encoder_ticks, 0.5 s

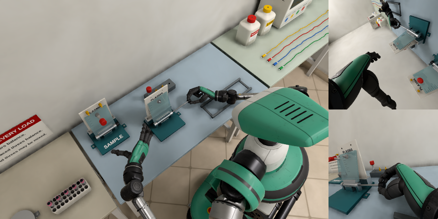R joints 3 57 -22 126 -22 -12 120, 498 -123 58, 42 78 -46, 88 -22 43, 13, tips 14 33 124, 23 57 125, 6 63 125, -10 43 56, -22 42 51. L joints 100 109 -72 121 154 -44 -136, 469 327 326, 95 -18 -25, 19 98 1, 96, tips 15 27 114, 21 -121 115, 4 -122 115, -13 -122 112, -28 -117 92. Torso joints 199. Base. Camera 79 531 1201, 36 -38 -85, -76 -65 -3
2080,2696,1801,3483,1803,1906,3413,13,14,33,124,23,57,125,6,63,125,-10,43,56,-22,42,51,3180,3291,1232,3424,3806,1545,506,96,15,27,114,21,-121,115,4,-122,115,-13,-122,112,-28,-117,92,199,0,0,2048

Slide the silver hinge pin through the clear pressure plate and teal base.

2097,2669,1778,3458,1794,1914,3399,0,15,46,119,23,55,124,6,55,121,-10,43,56,-21,41,51,3180,3292,1232,3424,3806,1545,506,96,15,28,113,21,-121,115,4,-122,115,-13,-123,112,-29,-118,92,199,0,0,2048
